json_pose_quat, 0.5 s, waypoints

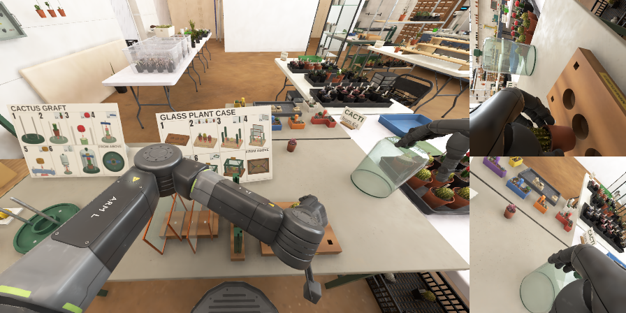R 381 -470 261, 0 0 -100, 100 0 0, 96, tips 15 -12 123, 21 106 124, 4 106 125, -13 107 122, -28 104 102. L 320 -191 87, 55 11 -83, -19 98 0, 34, tips 16 -21 124, 21 -69 125, 4 -72 126, -12 -65 122, -28 -67 109. Base. Head -1 40. Camera 109 -6 536, 72 -1 -69, -1 -100 0
{"right": {"position": [0.381, -0.470, 0.261], "rotation": [0.002, -0.707, -0.707, 0.000], "gripper": 0.096, "thumb": [0.015, -0.012, 0.123], "index": [0.021, 0.106, 0.124], "middle": [0.004, 0.106, 0.125], "ring": [-0.013, 0.107, 0.122], "little": [-0.028, 0.104, 0.102]}, "left": {"position": [0.320, -0.191, 0.087], "rotation": [0.294, -0.092, 0.951, 0.031], "gripper": 0.034, "thumb": [0.016, -0.021, 0.124], "index": [0.021, -0.069, 0.125], "middle": [0.004, -0.072, 0.126], "ring": [-0.012, -0.065, 0.122], "little": [-0.028, -0.067, 0.109]}, "base": [0.000, 0.000, 0.000], "head": [-0.012, 0.700]}

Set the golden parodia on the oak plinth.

{"right": {"position": [0.382, -0.468, 0.261], "rotation": [0.001, -0.707, -0.707, 0.000]}, "left": {"position": [0.314, -0.199, 0.081], "rotation": [0.295, -0.091, 0.951, 0.029], "gripper": 0.020, "thumb": [0.015, -0.024, 0.124], "index": [0.021, -0.067, 0.125], "middle": [0.004, -0.067, 0.125]}, "head": [-0.013, 0.700]}
